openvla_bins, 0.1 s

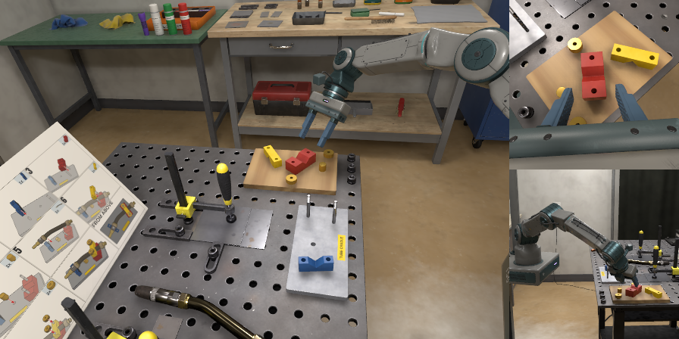R 162 -88 962, -43 89 16, -66 -43 62, 58. Base. Camera 626, -8 -78 -62

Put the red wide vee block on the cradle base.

128 128 128 128 128 128 134 128 128 128
